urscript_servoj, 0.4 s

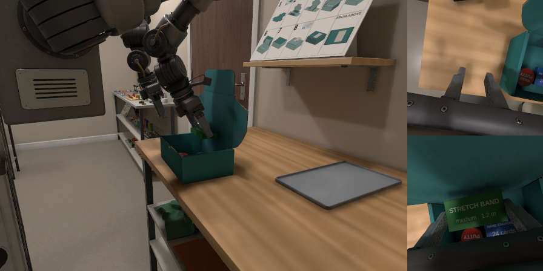R joints 116 -5 -126 132 -68 -20 56, 443 -109 111, 45 -11 -88, -24 -97 0, 97. L joints 114 10 -114 139 -67 -17 22, 412 103 136, 33 -8 -94, -23 -97 0, 35. Torso joints 698. Base. Camera -18 -725 297, 58 77 -26, 80 -60 0
servoj([2.0237, -0.0809, -2.1947, 2.3125, -1.1865, -0.3469, 0.9746]) # right
rq_move(30) # right
servoj([1.9917, 0.1673, -1.9975, 2.4254, -1.1642, -0.3004, 0.3911]) # left
rq_move(174) # left
set_torso([0.698])
set_base([0.000, 0.000, 0.0000])

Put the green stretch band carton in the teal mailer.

servoj([1.8010, -0.1183, -2.2933, 2.2005, -1.2206, -0.5273, 0.9638]) # right
rq_move(53) # right
servoj([1.9917, 0.1687, -1.9972, 2.4254, -1.1637, -0.2998, 0.3895]) # left
set_base([0.000, 0.000, -0.0001])
